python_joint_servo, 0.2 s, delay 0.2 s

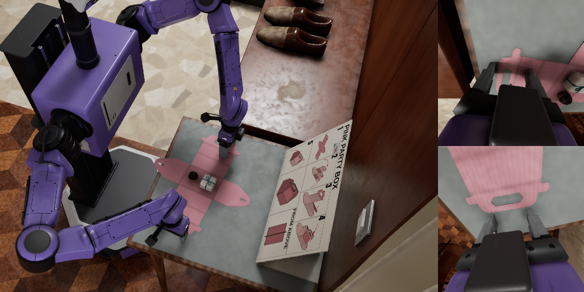R joints 105 73 63 125 -66 -93 -6, 406 -282 762, 0 -1 -100, 100 -9 0, 65. L joints 126 15 40 104 -40 -55 68, 466 77 764, 0 -4 -100, -10 -99 4, 68. Torso joints 614. Base. Camera 632 -706 2052, -13 51 -85, 94 32 5
right.servo_j([1.840, 1.272, 1.096, 2.179, -1.151, -1.621, -0.098])
right.gripper.move(0.065)
left.servo_j([2.193, 0.264, 0.690, 1.816, -0.700, -0.964, 1.184])
left.gripper.move(0.068)
torso.move(0.614)
base.move(0.000, 0.000, 0.000)

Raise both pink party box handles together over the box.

right.servo_j([1.834, 1.249, 1.093, 2.178, -1.158, -1.605, -0.084])
right.gripper.move(0.066)
left.servo_j([2.183, 0.253, 0.699, 1.807, -0.694, -0.956, 1.185])
left.gripper.move(0.064)
